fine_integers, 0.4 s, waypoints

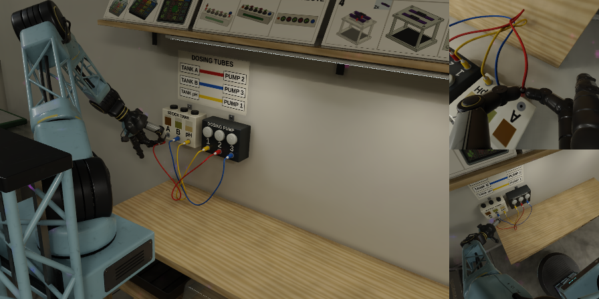R 756 384 1038, 57 -46 -68, 5 85 -53, 7, tips 0 -18 159, 30 108 170, 0 12 161, -30 99 175. Base. Camera -405 -651 1632, 79 49 -37, 54 -84 5
75615,38354,103784,-1611,24334,-7224,661,0,-1815,15875,3034,10825,17016,0,1176,16054,-3034,9865,17507,0,0,0

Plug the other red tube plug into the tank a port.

75837,38305,103861,-1616,24237,-7193,0,0,-202,14815,3034,10792,17038,0,-1196,14486,-3034,9836,17521,8,1,-5
